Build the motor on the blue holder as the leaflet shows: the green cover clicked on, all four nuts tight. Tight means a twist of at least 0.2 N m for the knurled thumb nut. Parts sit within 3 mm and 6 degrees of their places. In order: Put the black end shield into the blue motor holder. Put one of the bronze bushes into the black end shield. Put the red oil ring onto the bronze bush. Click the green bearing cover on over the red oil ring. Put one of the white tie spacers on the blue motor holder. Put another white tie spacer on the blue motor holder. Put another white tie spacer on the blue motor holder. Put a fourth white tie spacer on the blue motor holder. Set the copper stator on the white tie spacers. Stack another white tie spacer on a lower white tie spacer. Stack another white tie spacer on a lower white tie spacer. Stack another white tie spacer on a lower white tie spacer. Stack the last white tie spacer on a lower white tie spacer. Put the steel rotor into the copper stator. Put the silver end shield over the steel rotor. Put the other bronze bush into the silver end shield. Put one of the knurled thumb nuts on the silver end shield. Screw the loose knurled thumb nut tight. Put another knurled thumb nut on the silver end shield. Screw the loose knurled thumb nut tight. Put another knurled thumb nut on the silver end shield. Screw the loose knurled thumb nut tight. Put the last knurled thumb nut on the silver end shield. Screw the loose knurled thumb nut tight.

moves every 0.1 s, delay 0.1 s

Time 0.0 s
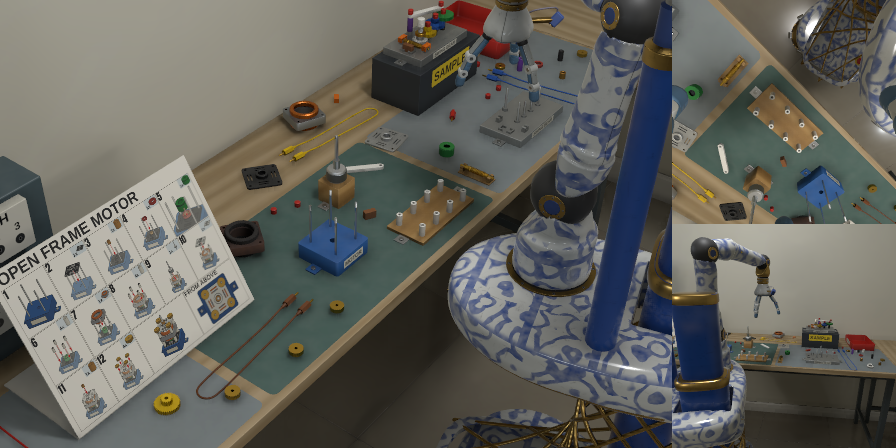C538 R579732664501600501461501408142t500418647i571541647m429541647e612663589

hold
R500497500
R500491500e500491500
R500484500e500482500
R500478500e500478500
R500473500e500479500
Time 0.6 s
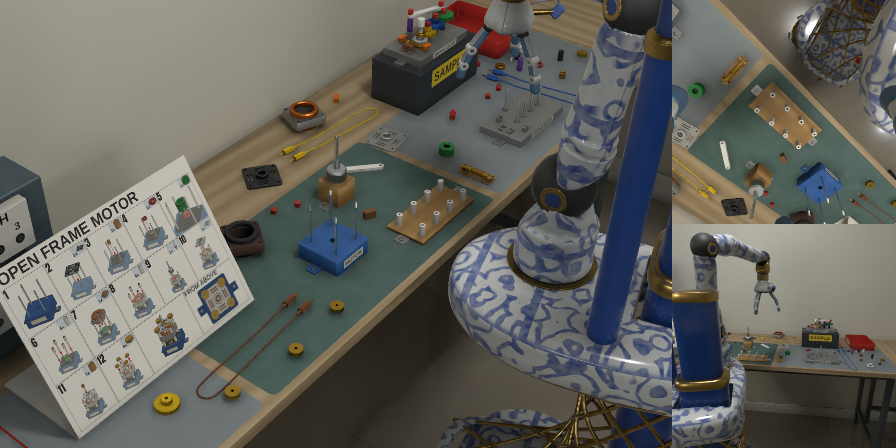C538 R579725664501600501461501408142t500418647i571541647m429541647e612657589

R500475500e500480500
R500479500e500480500
R500481500e500480500
R500481500e500480500
R500483500e500480500
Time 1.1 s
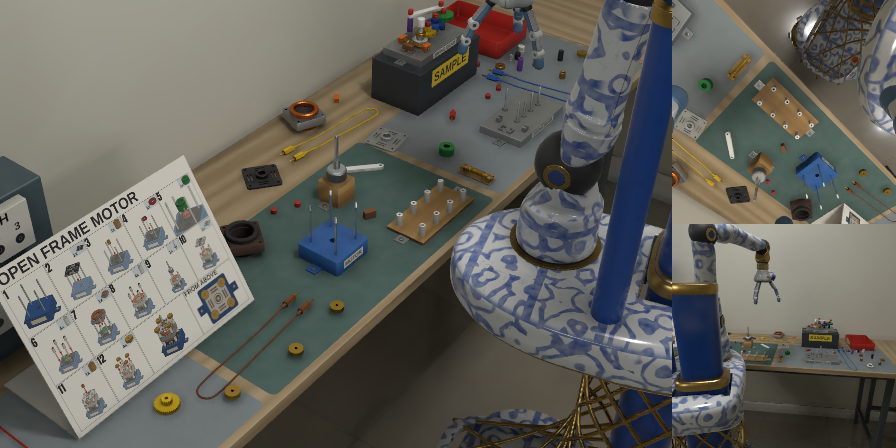C538 R579713664501600501461501408142t500418647i571541647m429541647e612646589

R500490500e499483501
R500497500
hold
hold
hold
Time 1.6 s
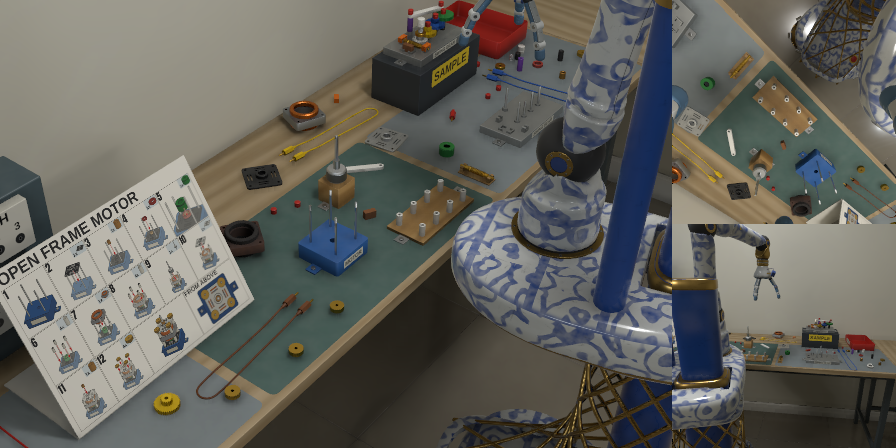C538 R579711664501600501461501408142t500418647i571541647m429541647e612642589

hold
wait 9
B503499495
B510496482
B519492465
B527489451
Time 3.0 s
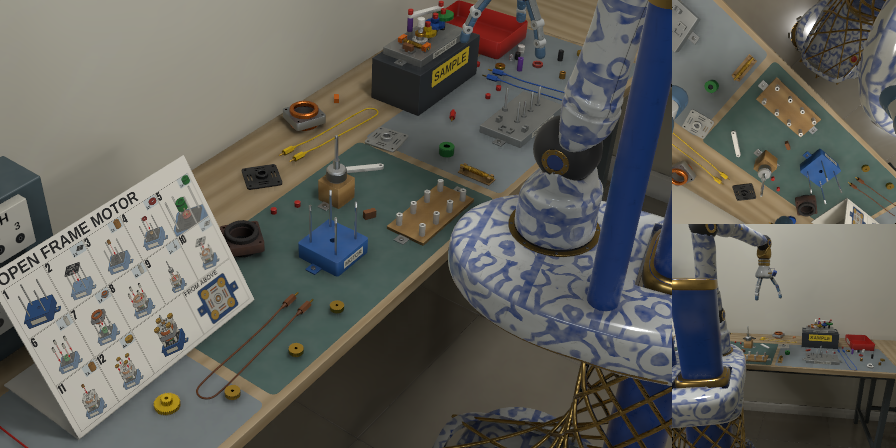C538 R581711669501600501456501410142t500418647i571541647m429541647e609642592

B532487442
B532486441
B529488448
B522491461
B512495478
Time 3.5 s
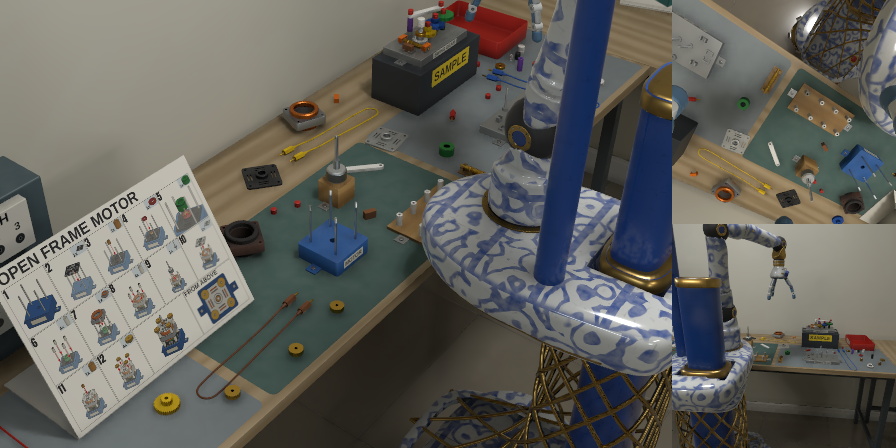C538 R586711685501600500441501420142t500418647i571541647m429541647e600642603

hold
hold
hold
hold
hold
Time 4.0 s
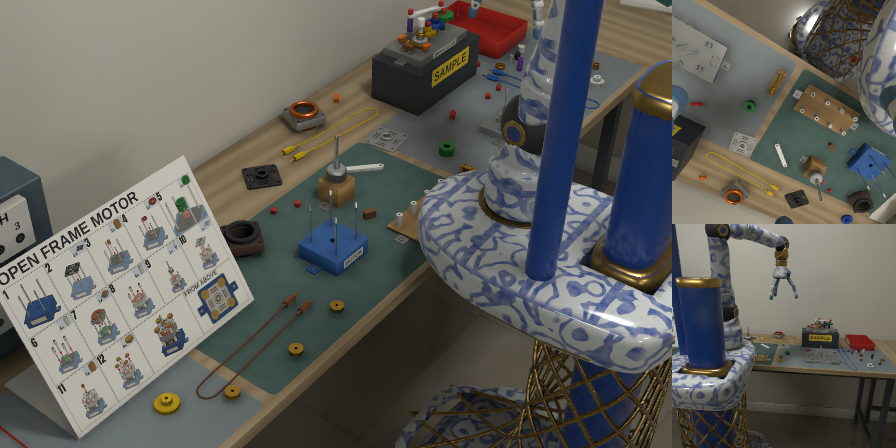C538 R587711687501600500439501421142t500418647i571541647m429541647e599642606

R497501501
R481505508500498500500t500506500i495497500m505497500
R464510515500497500500t500512500i490494500m510494500
R453514512500497500500t500511500i490494500m510494500
R450516506500496500500t500509499i491495499m509495499
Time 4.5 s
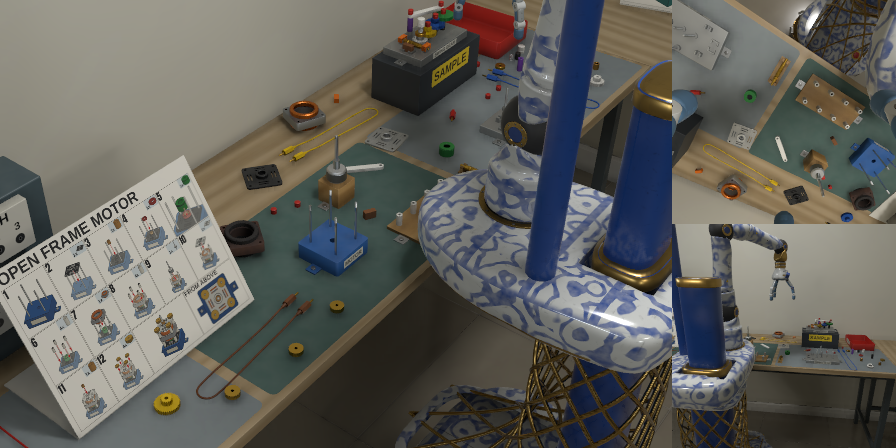C538 R573715691501600500442501419126t500429647i561535647m439535647e592641612

R451518499500496501500t500506500i491495500m509495500
R452520496500496501500t500505500i490495500m510495500
R452521494501496501500t500506500i490494500m510494500
R452522493501497501500t500507500i490494500m510494500
R453523494500497501500t500508500i490494500m510494500
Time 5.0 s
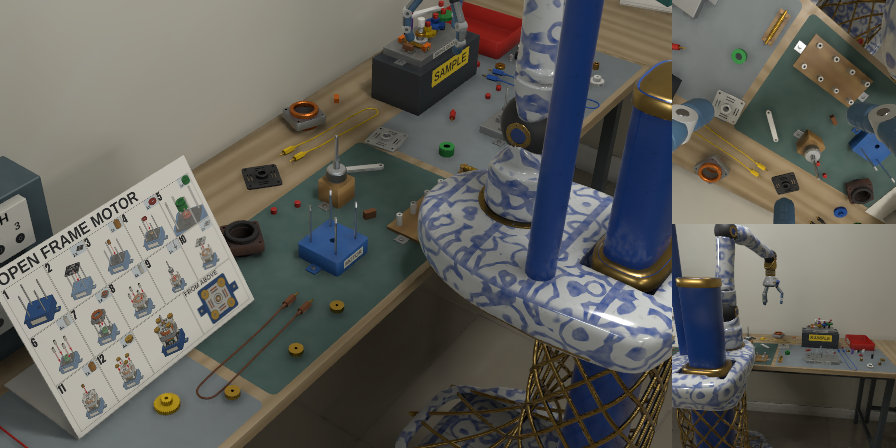C538 R547726689501600500448501415097t500439647i547527647m453527647e582641619

R453524496500496501500t500508500i490494499m510494499
R452524498500496501500t500508500i490494495m510494495
R453524499500496501500t500508500i490494490m510494490
R453525501501496501500t500508500i489494487m511494487
R453525501501496501500t500511495i490494491m510494491
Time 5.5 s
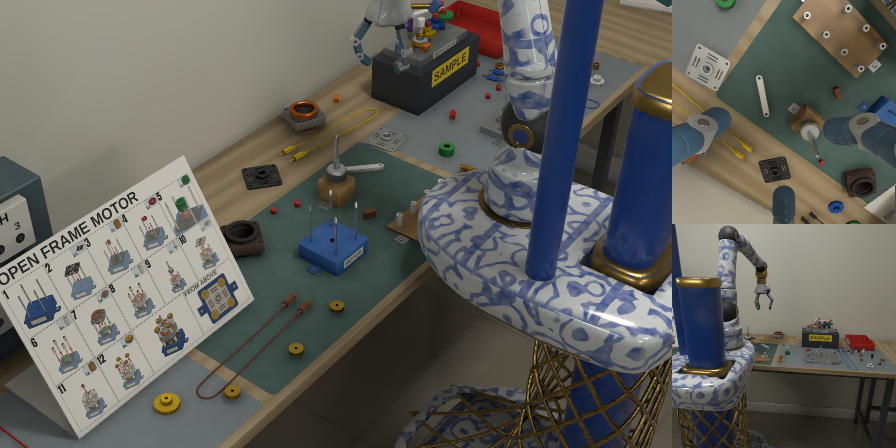C538 R521740688502600500454501411063t500452647i530517637m470517637e565644628

R453525502500497501500t500512491i496498495m503498495
R453525503500497501500t500512489i497498499m503498499
R453526503501496501500t500512491i498499500m503499500
R454527503501496502500t500509497i497498499m503498499
R455528503500496502500i488493494m511494494
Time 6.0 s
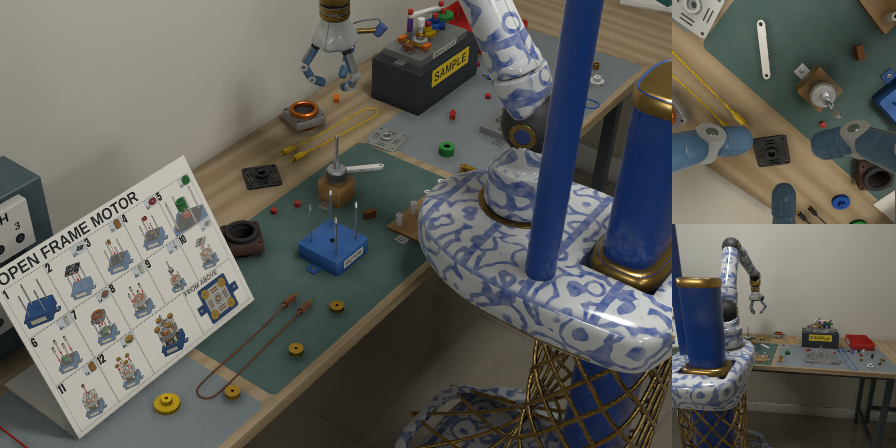C538 R496754689501600500461500408040t500471634i524514633m476514633e546655637

R456529503500496501500t500495501i499500500m501500500
R456531502501496501500t500498497
R458532502501496501500t500501498
R460534502501496501500t500503498e469534508
R463538502501497502500m499500500e471536507
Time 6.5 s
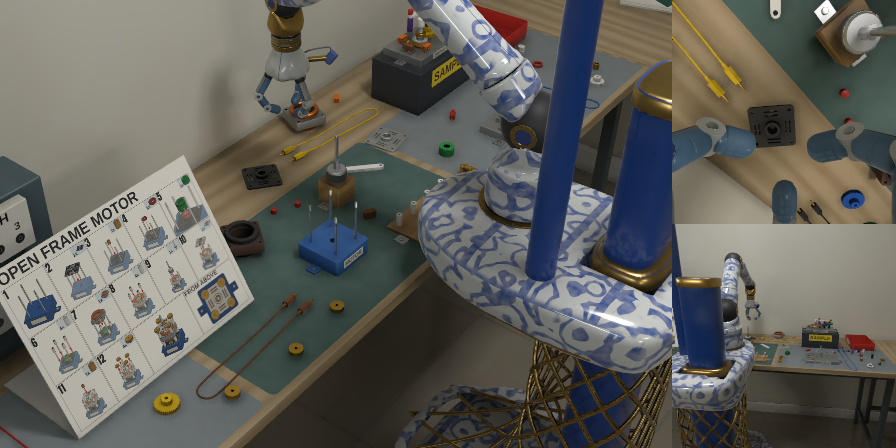C538 R472772690502600500468500405038t500471633i523513633m478514633e528672644

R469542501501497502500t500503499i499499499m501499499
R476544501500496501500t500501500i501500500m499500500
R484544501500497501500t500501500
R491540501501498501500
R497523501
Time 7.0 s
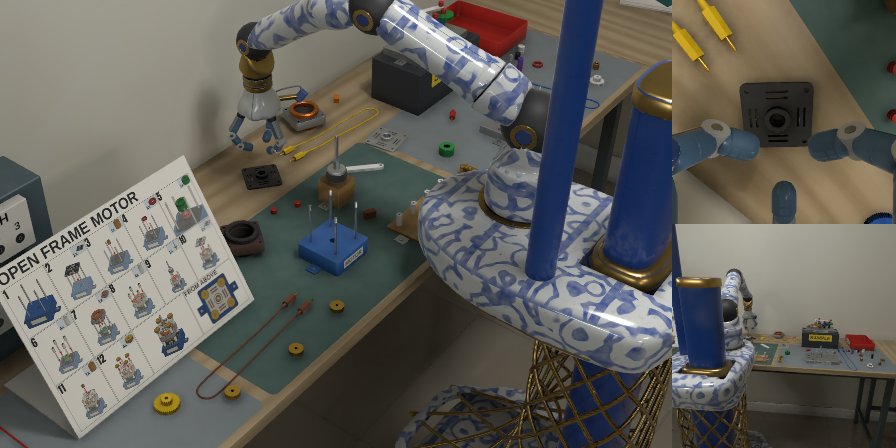C538 R461795690501600500473500404038t500473632i523513632m477513632e517691648

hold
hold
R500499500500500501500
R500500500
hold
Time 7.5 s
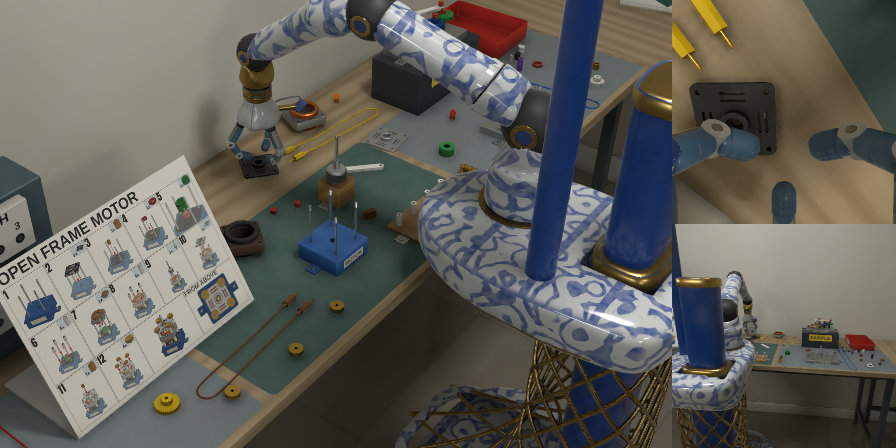C538 R461797691500600500473500404038t500473632i524514632m477513632e517692649

hold
hold
R499499503
R495494518
R491491532
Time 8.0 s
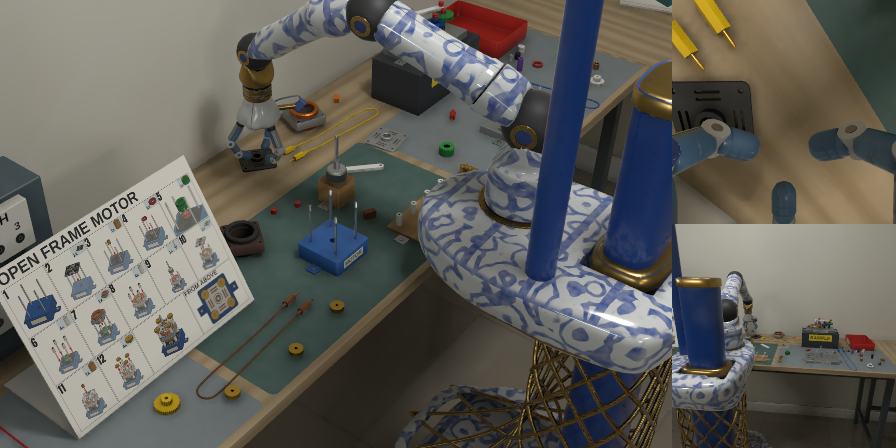C538 R460796694500600500473500404038t500473632i524514632m477513632e517694650

R492499534
R493507527
R496507515500499501500
hold
R500500500
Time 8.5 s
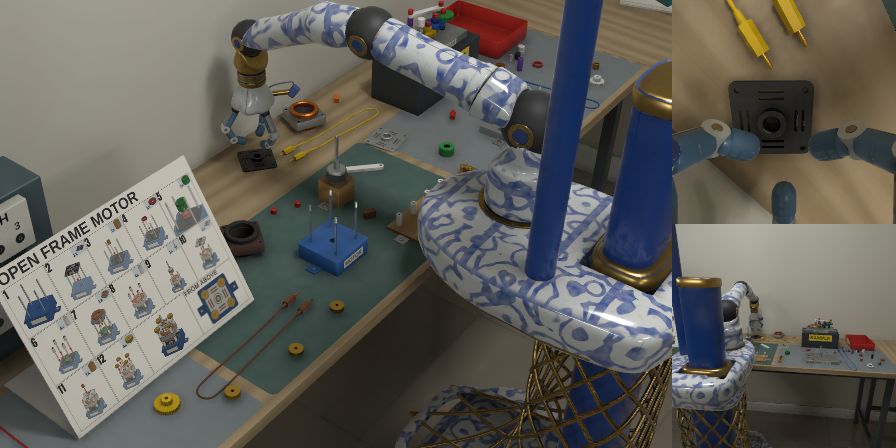C538 R457797705500600499474499403038t500473632i524514632m477513632e517706657

hold
R499502501
R497515505
R496529508
R496530506501500500500
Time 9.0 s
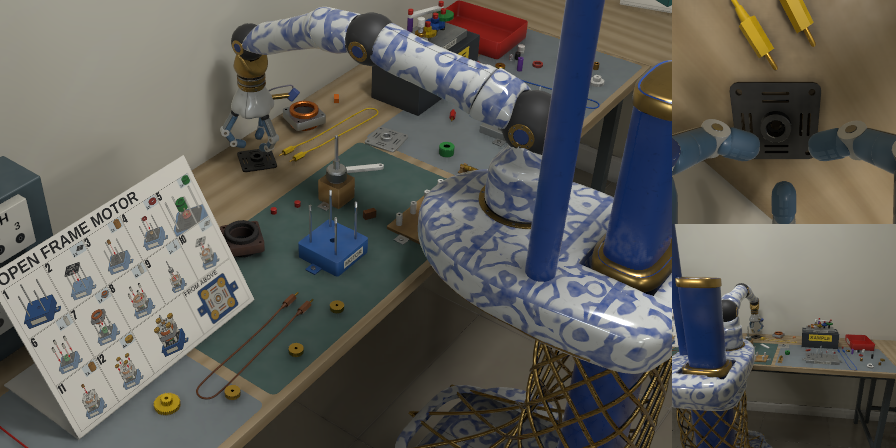C538 R456804707500600499474499403038t500473632i524514632m477513632e516714659

R498523502501500500500
R500512500
R500504501
hold
hold
hold
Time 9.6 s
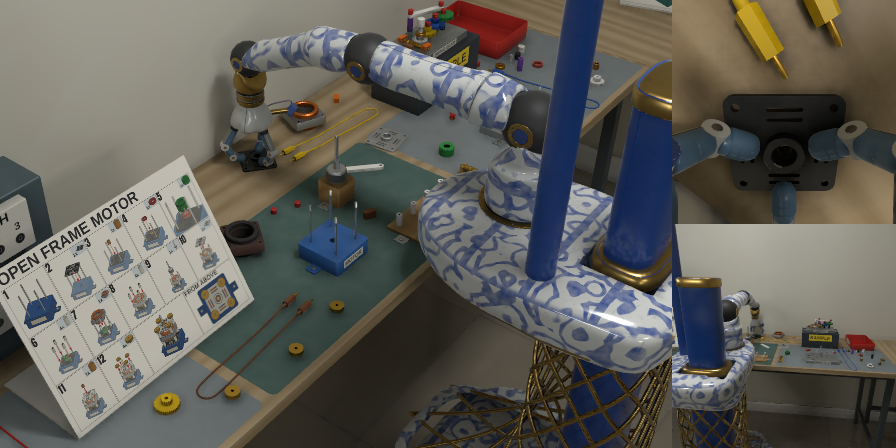C538 R455810708500600500474500403038t500473632i524514632m477513632e516720660

hold
hold
R500499501
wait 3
R501501499
R501502499
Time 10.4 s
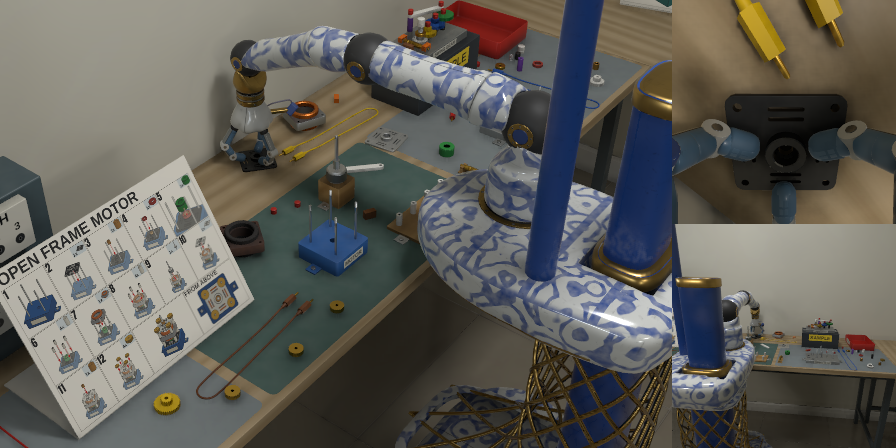C538 R456810708500600500474500403038t500473632i524514632m477513632e516720660

R501503499
R501505500
R500500500
Ri500500501
hold
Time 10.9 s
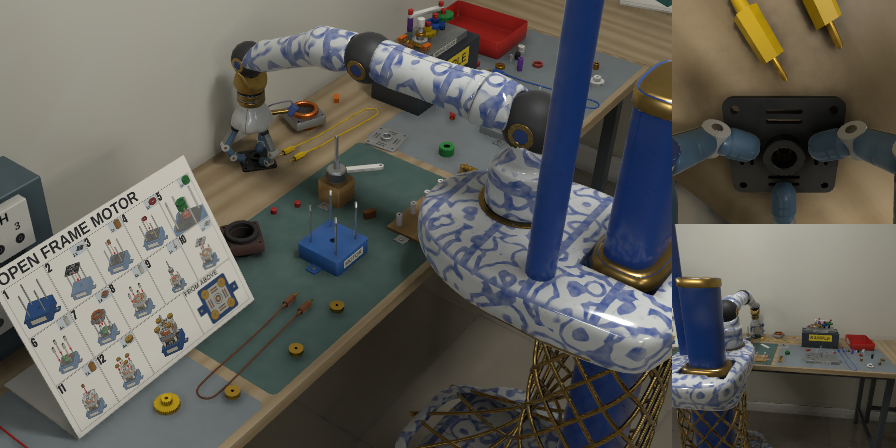C538 R456810708500600500474500403038t500473632i524513632m476513632e516720660

hold
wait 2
R501500501t500503500i497499500m503499500
Rt500505500i496498500m504498500
Rm504498500
Rt500503500i496497500m504498500
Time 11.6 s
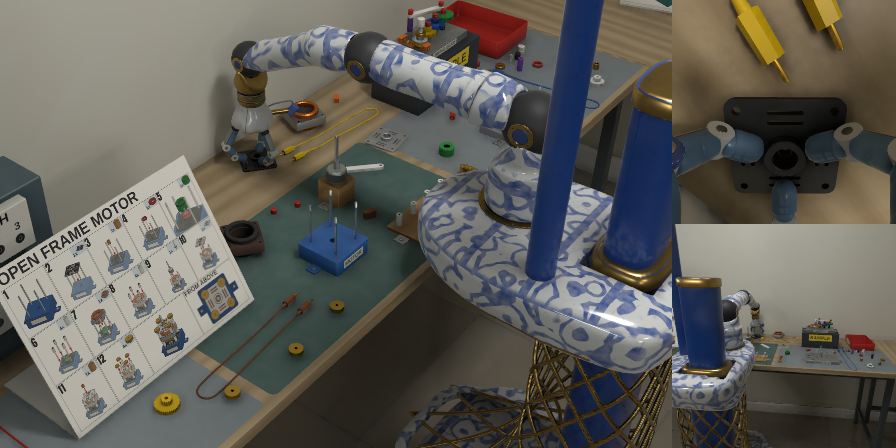C538 R456810708500600500474500403030t500477632i520512632m480512632e516720660

Rt500503500i496498500m504498500
Ri501500500m504498500
R500501500t500498500i501501500m504497500
Rm504497500
Rm504497500
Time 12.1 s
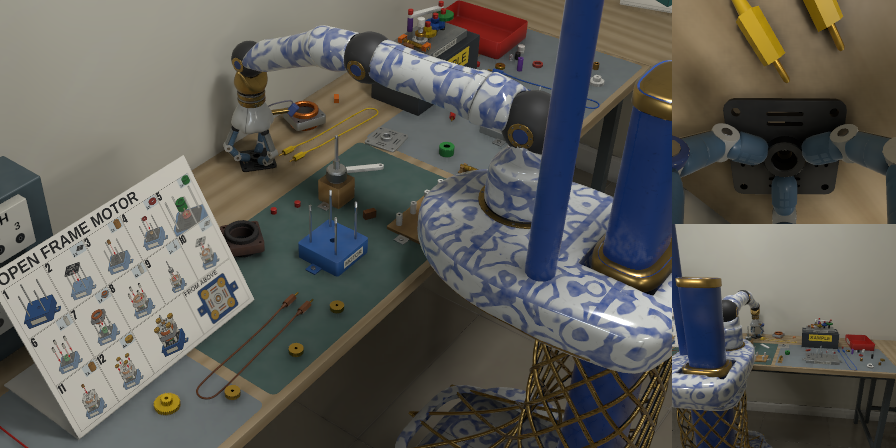C538 R456810708500600500474500403025t500477632i519511632m485508632e516720660

R500502500t500501500i499499500m501500500
Rt500506498i494496497m505497496
R501501500t500509496i489493494m509495493
Rt500510495i487492492m512493491
R500500500
Rt500506497i492495495m507496495
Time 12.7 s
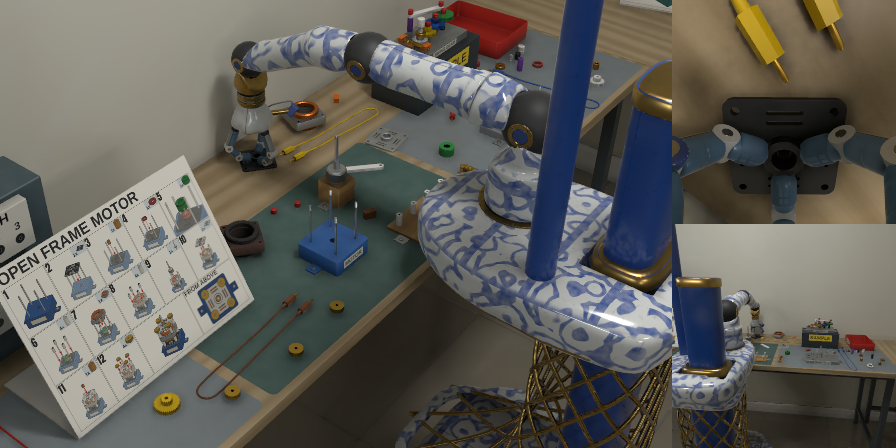C538 R456811708500600500474500403021t500480632i518511631m487507631e516720660

hold
hold
R500490500
R500478500
R501464500m508496495
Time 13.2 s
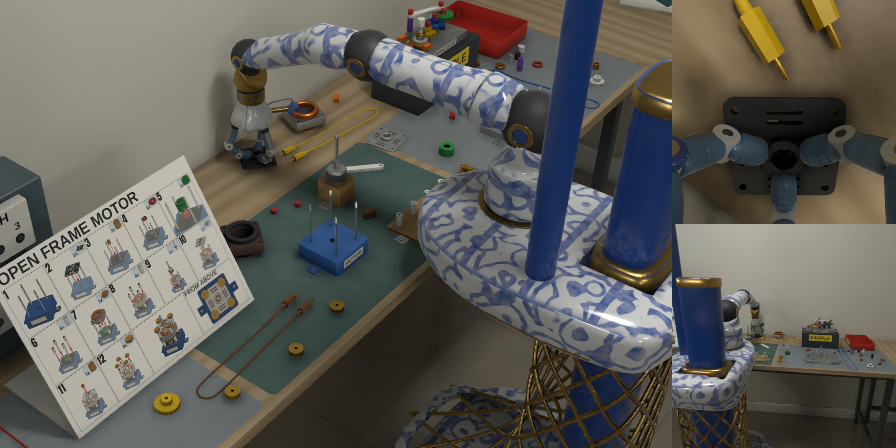C538 R456806708500600500474500403021t500480632i518511632m487507631e516716660

R502454498500499500500
R507453488500496500500t500507496i490494494m509495494
R513457476500492500500t500508495i489493493m510494493
R519466465500490499500t500509495i488493492m511494493
R523475458499490499500
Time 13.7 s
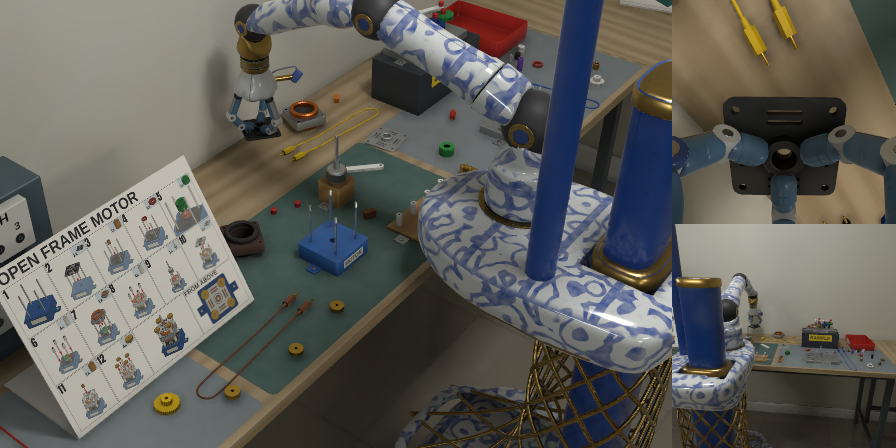C538 R461784699499600501484501401021t500480632i518511632m487507631e521688652

R525481454499490499500
R526485453499489499500
R527488452499489499500e519463472
R527490451500490499500
R526491451500490499500
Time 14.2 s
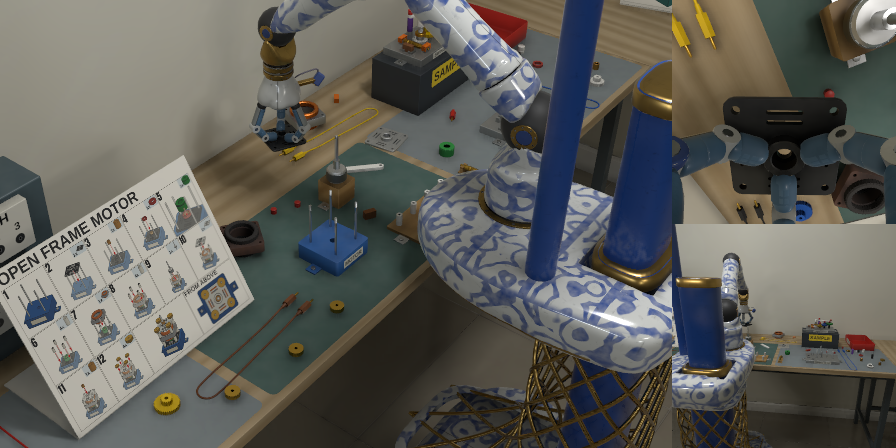C538 R475776673499600501503501400021t500480632i518511632m487507631e532665637

R526493451499489499500
R526495451499489499500
R526496452499490499500
R526496451499490499500
R526498452500490499500
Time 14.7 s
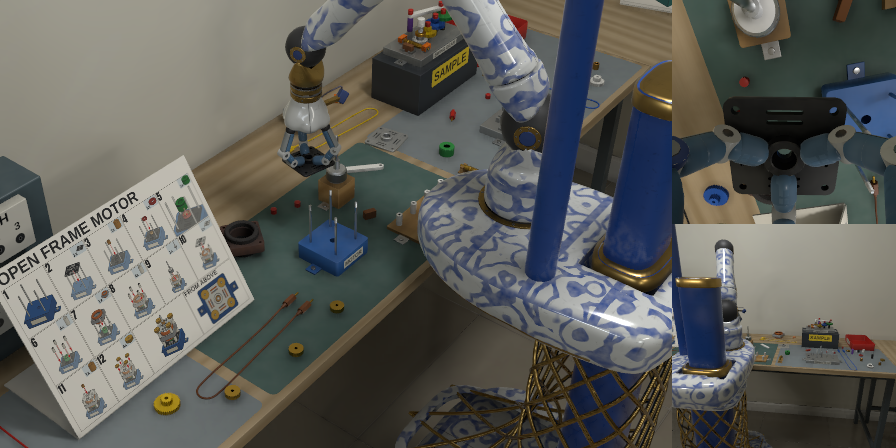C538 R488773649499600500521501402021t500480632i518511632m487507631e542654628

R526500452500490499500
R525502454499490499500
R519508466499492499500
R511513480499495499500
R504510490
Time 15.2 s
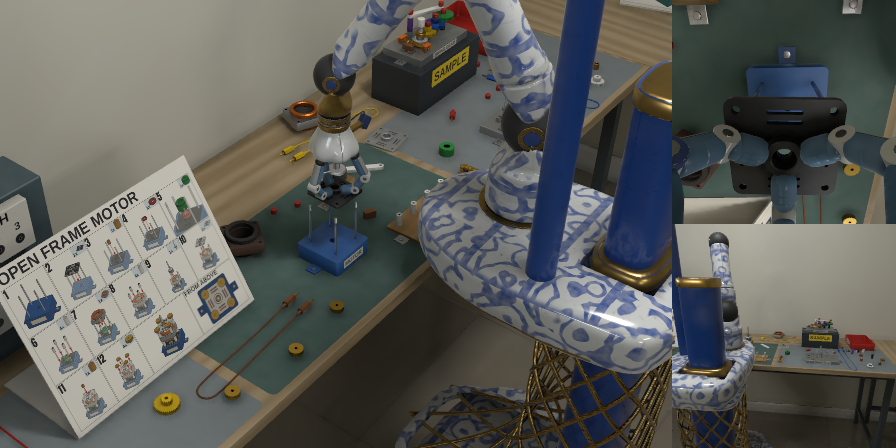C538 R500776626499600500537500407021t500480632i518511632m487507631e550648619

R501503497
hold
hold
R496500501
R493500501501499500500
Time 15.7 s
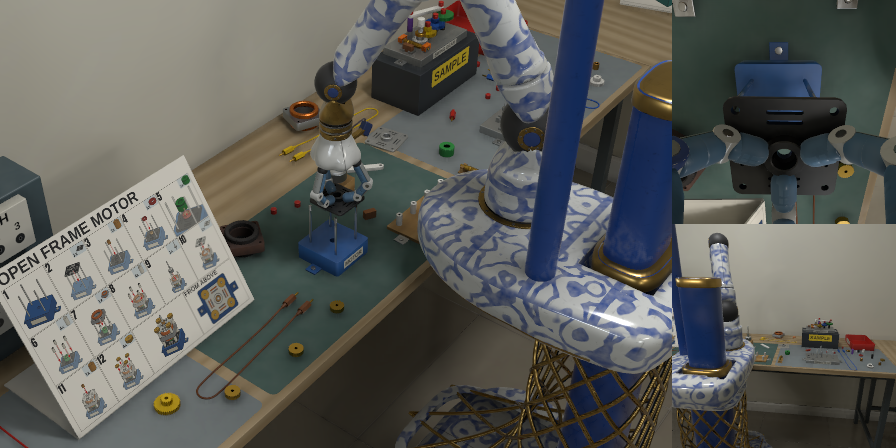C538 R500777625500600499538500407021t500480632i518511632m487507631e549649619

R495499501
hold
hold
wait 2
Rt500509494m510495493
R500501500
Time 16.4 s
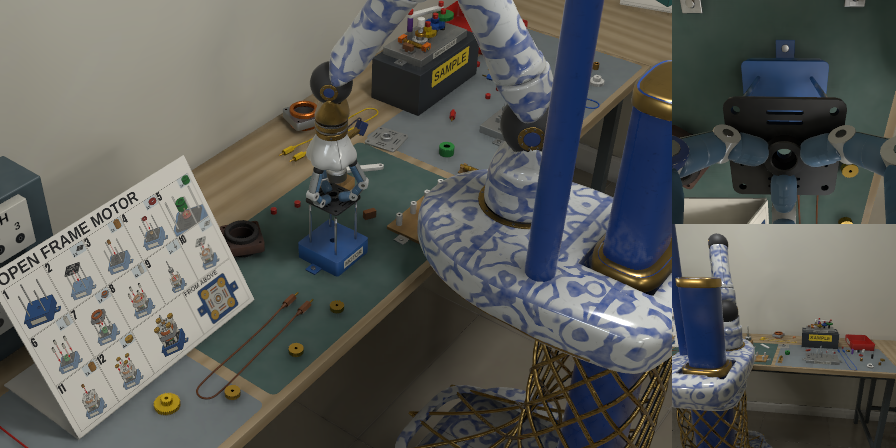C538 R499777626500600500538500408021t500480632i518511632m487507631e549649619

R500503500
R500504500
R500505500
R500505500
R500505500
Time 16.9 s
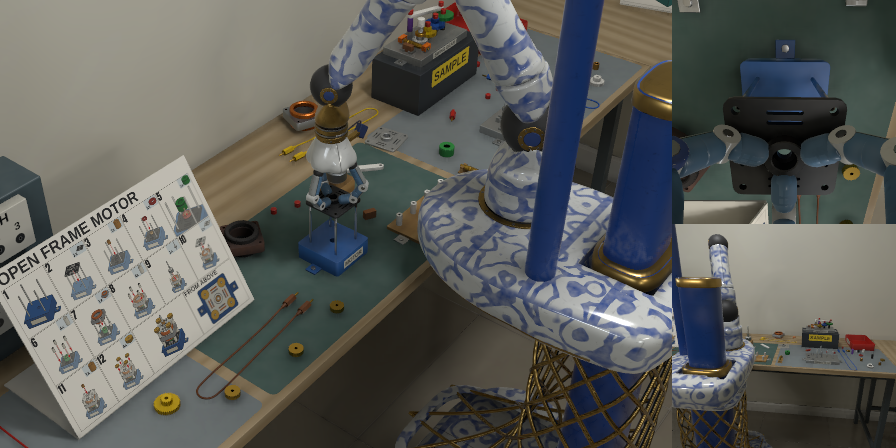C538 R498779626500600500538500408021t500480632i518511632m487507631e547650619

R500503500
hold
hold
R500512500500501500500e489505498
R500525500e479511499
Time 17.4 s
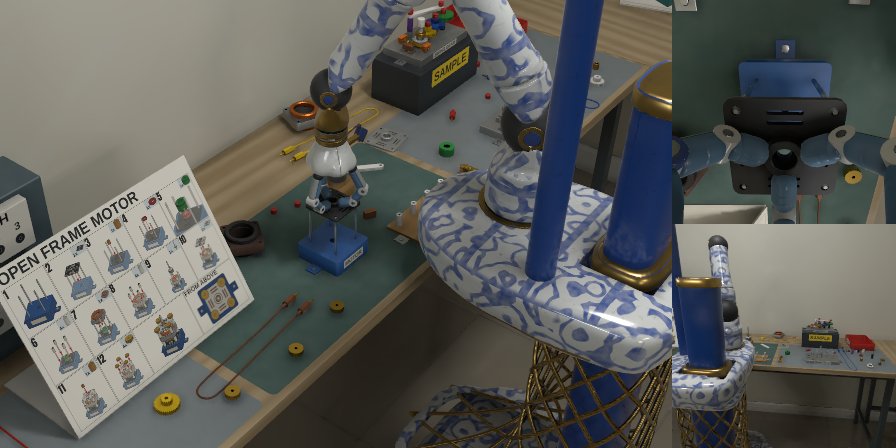C538 R498781626500600500538500408021t500480632i518511632m487508631e544652619

R500532500
R500532500
R500527500
R500521500
R500515500
